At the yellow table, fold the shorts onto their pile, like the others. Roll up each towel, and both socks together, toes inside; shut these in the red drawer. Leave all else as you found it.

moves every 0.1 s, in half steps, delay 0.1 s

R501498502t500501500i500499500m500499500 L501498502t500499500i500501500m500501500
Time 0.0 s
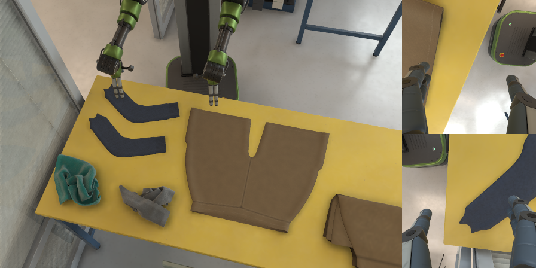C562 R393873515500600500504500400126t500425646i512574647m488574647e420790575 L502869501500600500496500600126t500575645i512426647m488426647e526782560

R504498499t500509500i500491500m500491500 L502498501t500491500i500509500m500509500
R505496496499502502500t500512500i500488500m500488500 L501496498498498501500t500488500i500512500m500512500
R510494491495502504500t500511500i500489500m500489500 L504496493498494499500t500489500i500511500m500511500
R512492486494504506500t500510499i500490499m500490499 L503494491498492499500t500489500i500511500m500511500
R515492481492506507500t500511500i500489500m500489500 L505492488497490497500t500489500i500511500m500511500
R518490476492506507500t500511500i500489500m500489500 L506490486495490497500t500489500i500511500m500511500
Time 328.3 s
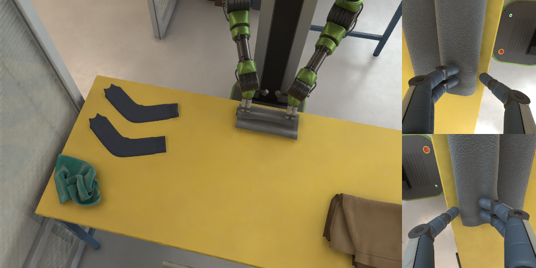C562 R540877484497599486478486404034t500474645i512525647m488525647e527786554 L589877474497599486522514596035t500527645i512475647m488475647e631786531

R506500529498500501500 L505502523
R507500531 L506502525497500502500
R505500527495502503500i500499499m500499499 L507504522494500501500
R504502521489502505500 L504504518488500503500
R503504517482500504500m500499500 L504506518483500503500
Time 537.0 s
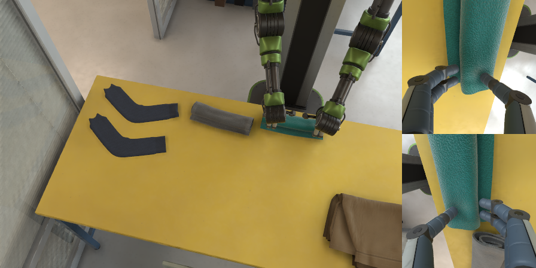C562 R568875464503599514478515404036t500472645i512526647m488525646e557778513 L616875453504599514522485596036t500528645i512475646m488475646e644778494

R499496498 L500496496497500502500
R499498498496500500500 L501498497496500500500
R500498496496500500500 L498498497496500500500
R499498494494500501500 L498498497494500501500
R497498492494500501500 L499498494494500501500
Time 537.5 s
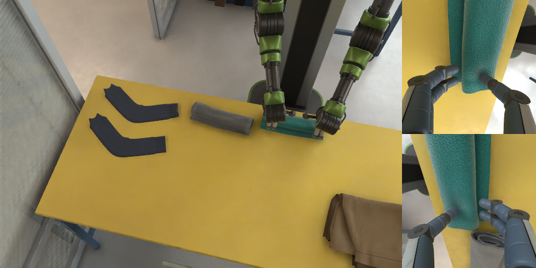C562 R567875463503599511477512403034t500474645i512525647m488525646e557778514 L616875451503599511522488597035t500526645i512475646m488475646e644779495

R497498492492500503500 L497498492492500503500
R497498492492500503500 L498498489492500503500
R497498492492500503500 L497498492492500503500
R499498494494500501500 L499498494494500501500
R501498497494500501500 L499498498494500501500
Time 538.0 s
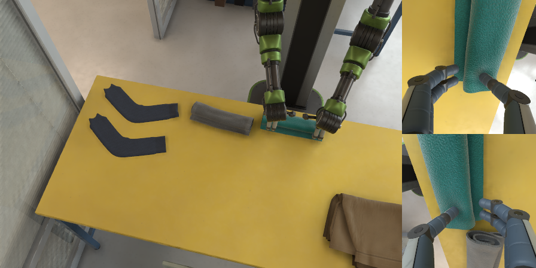C562 R567874461501600507477507403034t500474645i512525647m488525646e557779516 L615874449501600507522493597035t500526645i512475646m488475646e645780497

L500498500
R501496502496500500500 L501496502496500500500
R500494504 L502494503
R500492504 L500492504
R500490504498500501500 L500490504
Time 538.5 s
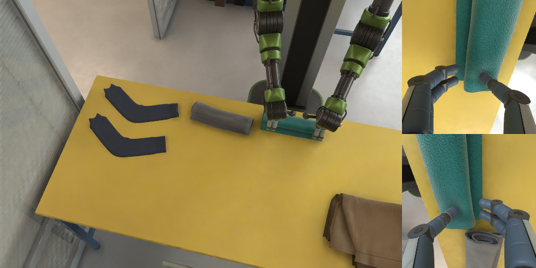C562 R567874460501600504477504403034t500474645i512525647m488525646e557780518 L615874449501600504522496597035t500526645i512475646m488475646e646780499

R501490506 L501490506498500501500
R501488506498500501500 L501490506
R501488506497500499500 L501488506
R501486506496500500500 L501486506496500500500
R501488509496500500500 L503486508
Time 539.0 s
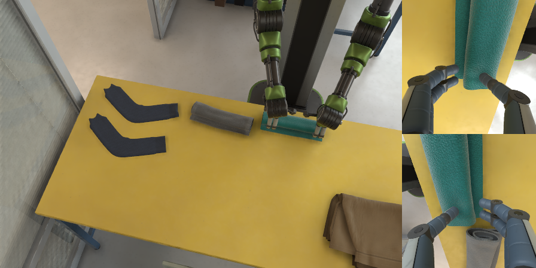C562 R567872461501600502477502403034t500474645i512525647m488525646e556781522 L615872450501600502522497597035t500526645i512475646m488475646e647782502

R502486511494500501500 L503486512494500501500
R504484514494500501500 L504486514492500503500
R504484518492500503500 L504484518489500502500
R507482522489500502500 L507482522489500502500
R507480526486500504500 L507480526488500503500
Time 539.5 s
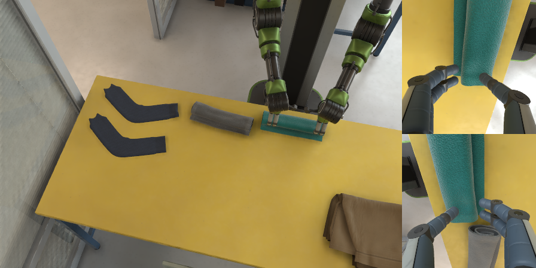C562 R567869463500600498477498403034t500474645i512525647m488525646e556783527 L616869452500600497522503597035t500526645i512475646m488475646e650784507

R506478529486500504500 L506478529486500504500
R507478531486500504500 L506478529486500504500
R507482526488500503500 L506480525488500503500
R506486520489500502500 L506486520489500502500
L503492512
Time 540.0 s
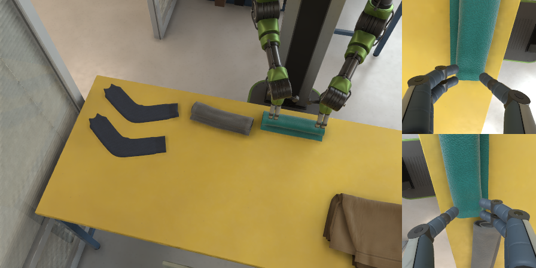C562 R569865468497599488477488403034t500474645i512525647m488525646e556786540 L617865457498599488522512597035t500526645i512475646m488475646e656786518

hold
hold
hold
R499498503
hold
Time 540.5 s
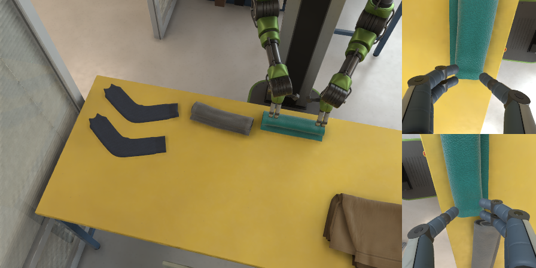C562 R569864469497599487477486404034t500474645i512525647m488525646e555786543 L617864458497599486522514596035t500526645i512475646m488475646e657786521

hold
hold
L500498504
R500498504
hold
hold
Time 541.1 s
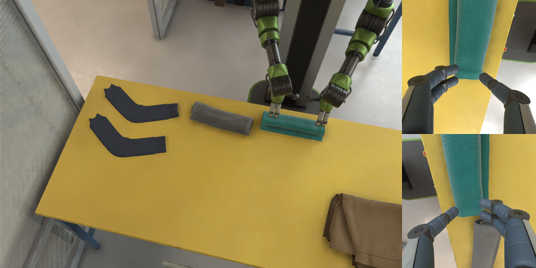C562 R569864469497599487477486404034t500474645i512525647m488525646e555786543 L617864458497599486522514596035t500526645i512475646m488475646e657786521

hold
hold
R499498498498498501500t500497500i500503500m500503500 L499498498498498501500t500503500i500497500m500497500
R496498498498496501500 L500498496498494501500
R492496495497494499500 L497496492496490500500i500498500
R490496495496494500500 L498496489494486499500
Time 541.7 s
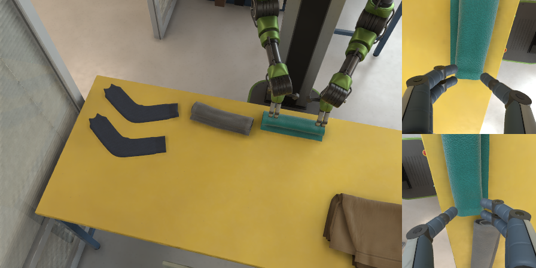C562 R568864469497599486479486403039t500471645i512528647m488528646e555786543 L617864458497599485521515597039t500529645i512472646m488472646e657786521

R487494494496492500500 L496494486493482500500
R484494493494490501500 L495494484493480500500
R481492493494486501500 L493494481491476501500
R480492491495484503500 L492492479491472501500
R478490491495484503500 L492492476489468502500
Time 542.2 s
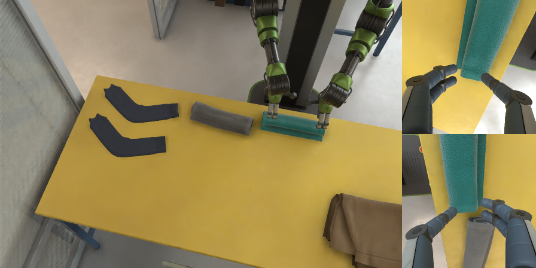C562 R565863467498598482487482403040t500471645i512528647m488528646e555786544 L616863453500598480505520598040t500529645i512472646m488472646e657786521

R475490490495482503500 L492490476489464502500
R473488491495482503500 L492490476489462502500
R472488494495480503500 L492490479489462502500
R472490494495480503500 L492490479492462503500
R472490494495480503500 L490490480492462503500
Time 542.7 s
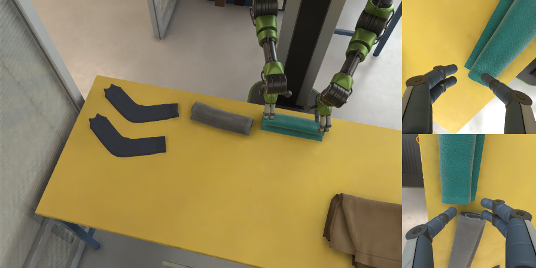C562 R560861465498598478499478402040t500471645i512528647m488528646e555786544 L614861448505596474481527595040t500529645i512472646m488472646e657786520

R472490494495480503500 L491490482493460504500
R472490494496480505500 L491492482493460504500
R473492495496480505500 L492492484496460505500
R472492496499482506500 L490492485496460505500
R471492499499482506500 L490492488497460507500
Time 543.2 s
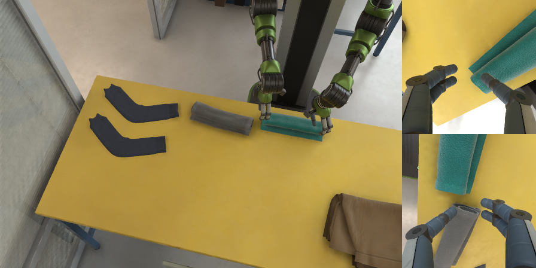C562 R554859463500597475514476404040t500471645i512528647m488528646e554786545 L613860444511595472455530584040t500529645i512472646m488472646e656786519

R471492499499480506500 L490494488497460507500
R472494501500480504500 L490494488500460507500
R472494501500480504500 L489494490500460507500
R472496501500480504500 L487494491501460509500
R471496502500480504500 L487496494501460509500
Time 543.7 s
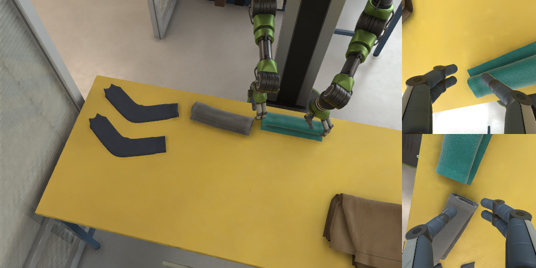C562 R548858463500597475528476407040t500471645i512528647m488528646e554786545 L610859441514596475431528567040t500529645i512472646m488472646e656786518

R470496505501480506500 L486496492504460510500
R471496506503480505500 L485498495504460510500
R471498506504480507500 L484498493505460511500
R471498506504482507500 L483498496505460511500
R469498507504482507500 L481498496506460510500
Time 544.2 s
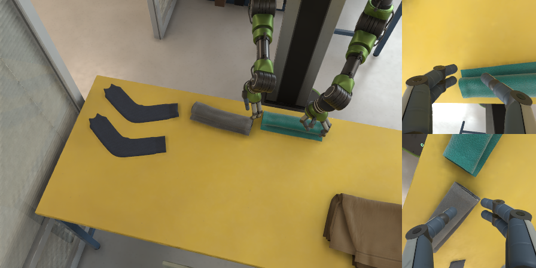C562 R541858463500597477544480412040t500471645i512528647m488528646e554786546 L607858440514598483411520542040t500529645i512472646m488472646e655786517

R470498509504482507500 L481498496507460512500
R471500511506480506500 L479498497507460512500
R471500511506480506500 L479498497509460514500
R471500511506482506500 L479498497509462514500
R472498513506484506500 L480496498509464514500
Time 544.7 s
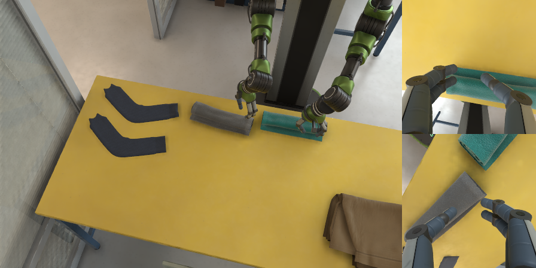C562 R535858465499598481556485419040t500471645i512528647m488528646e553786546 L602858439509599492402510515040t500529645i512472646m488472646e655786516

R474498512506486506500 L482496497507468512500
R479498511508486505500 L483496499509472511500
R482500509505488504500 L485498498508476509500
R484500508505490504500 L486498500505480508500
R488500507 L490498499504484507500
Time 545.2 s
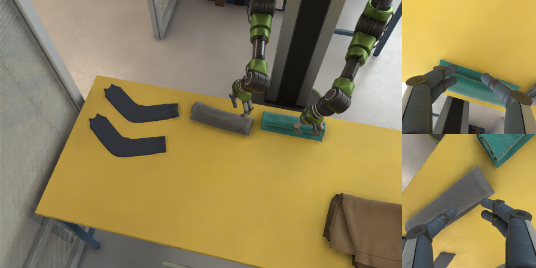C562 R530858467498599485564490424040t500471645i512528647m488528646e553786546 L599858438503600498400503497040t500529645i512472646m488472646e654785515

R490498506504496502500 L492498503503488505500
L496498500502492503500
hold
hold
hold
